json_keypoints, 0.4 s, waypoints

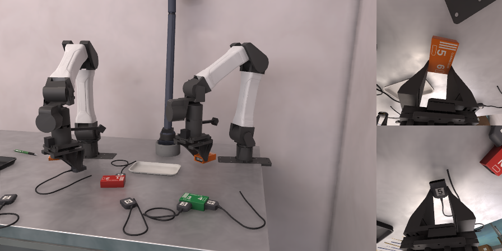R 268 -263 37, 2 1 -100, 63 78 2, 34. L 142 138 38, 0 -2 -100, 67 74 -1, 44. Camera 1211 153 411, -97 -6 -24, -6 100 1
{"right": {"points": [265.9, -264.0, 157.2, 251.5, -283.9, 36.7, 285.3, -242.0, 37.8]}, "left": {"points": [141.1, 140.1, 158.0, 163.3, 161.9, 37.7, 119.9, 114.2, 38.4]}}

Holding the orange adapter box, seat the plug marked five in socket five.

{"right": {"points": [266.5, -256.0, 179.9, 274.9, -262.7, 58.4, 293.1, -223.4, 65.3]}, "left": {"points": [168.5, 135.6, 175.9, 191.2, 119.3, 56.0, 154.7, 80.3, 66.8]}}
